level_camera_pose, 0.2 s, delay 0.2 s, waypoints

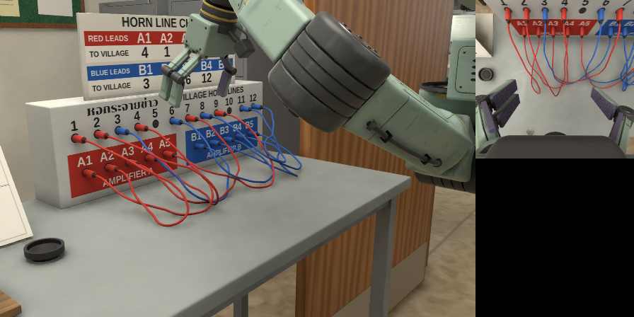R -76 108 865, -29 93 24, 65 0 76, 120. Base. Camera 324, 0 25 97, 100 1 0
R481527466471593524565500576120 B500500500

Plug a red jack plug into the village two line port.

done
